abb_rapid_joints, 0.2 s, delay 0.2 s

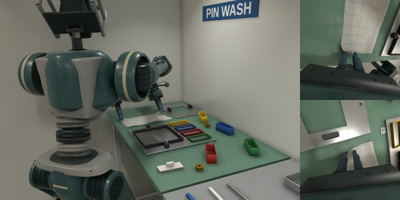R joints 91 0 -124 42 -76 88 89, 573 -139 27, -12 -38 -92, -74 -58 34, 18. L joints 75 33 -90 96 99 -70 9, 417 48 23, -21 -37 -90, -71 -57 41, 18. Torso joints 400. Base. Camera -753 -573 484, 90 34 -27, 35 -94 -4
T_ROB_R: MoveAbsJ [90.8,0.2,-124.0,42.0,-76.4,88.1,88.9], vmax, fine, tool0;
T_ROB_R: g_MoveTo 17.6;
T_ROB_L: MoveAbsJ [74.5,33.3,-90.1,95.7,98.7,-69.6,8.6], vmax, fine, tool0;
T_ROB_L: g_MoveTo 17.6;
Set_torso [400.1];
Set_base [0.0,0.0,0.0];

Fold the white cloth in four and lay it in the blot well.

T_ROB_R: MoveAbsJ [90.3,-2.3,-123.6,37.0,-76.1,89.6,86.5], vmax, fine, tool0;
T_ROB_L: MoveAbsJ [75.2,33.7,-89.4,94.8,99.7,-70.9,7.4], vmax, fine, tool0;
